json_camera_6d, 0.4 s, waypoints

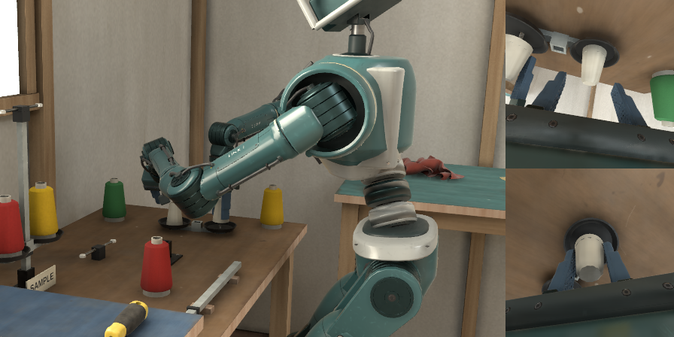R -85 117 1881, -4 98 19, 51 19 -84, 39. L -209 81 1862, 8 57 82, -99 -6 14, 66. Base. Camera 550, 4 -98 -20
{"right": {"position": [-0.085, 0.117, 1.881], "rotation": [0.857, -0.065, 0.511, 0.514, 0.185, -0.838], "gripper": 0.039}, "left": {"position": [-0.209, 0.081, 1.862], "rotation": [-0.128, 0.818, -0.560, -0.989, -0.061, 0.137], "gripper": 0.066}, "base": [0.000, 0.000, 0.000]}

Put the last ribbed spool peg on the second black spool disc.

{"right": {"position": [-0.085, 0.117, 1.881], "rotation": [0.859, -0.064, 0.509, 0.511, 0.186, -0.839], "gripper": 0.029}, "left": {"position": [-0.209, 0.094, 1.877], "rotation": [-0.140, 0.818, -0.559, -0.986, -0.064, 0.154], "gripper": 0.054}, "base": [0.000, 0.000, 0.000]}
